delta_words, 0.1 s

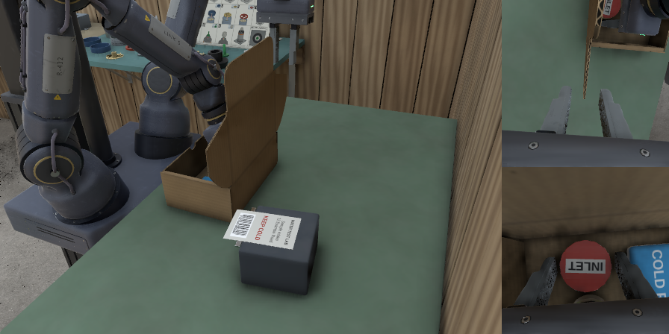R -32 492 774, 38 91 -18, -42 0 -91, 63. L 59 281 875, -4 99 -10, -91 0 42, 30. Base. Camera 525, -2 54 84, 100 4 0

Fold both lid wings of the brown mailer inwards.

R up 42 away 1 tipaway 1 L right 0 B500500500
